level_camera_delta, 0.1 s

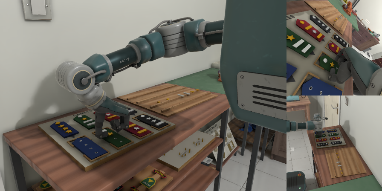R -93 305 571, 0 100 0, 72 0 69, 17, tips 17 24 107, 17 69 108, 7 44 74, -10 42 64, -21 39 59. Base. Camera 1175, 0 30 95, 100 1 0

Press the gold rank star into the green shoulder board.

R494493496497500503500t499499501i500500500m500500500r500499501l501500499 B500500500
